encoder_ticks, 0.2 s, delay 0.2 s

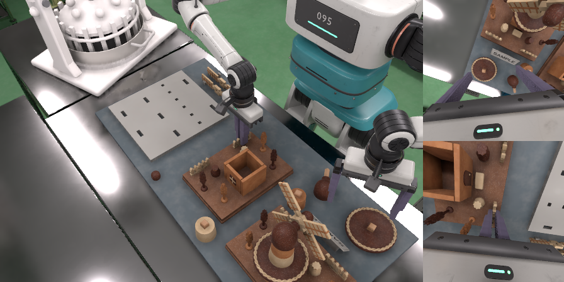R joints 94 22 -108 108 -91 73 87, 386 -52 54, 0 0 -100, -3 -100 0, 8. L joints 107 76 -99 117 -83 96 -109, 380 360 181, 0 1 -100, 50 -86 -1, 128. Torso joints 359. Base. Camera 910 545 997, -36 -53 -77, -78 62 -6
3120,2293,821,3274,1010,2880,3041,8,3270,2914,924,3374,1106,3137,803,128,359,0,0,2048

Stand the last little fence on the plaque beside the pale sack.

3118,2293,820,3273,1008,2879,3041,23,3270,2913,924,3373,1106,3137,803,128,359,0,0,2048
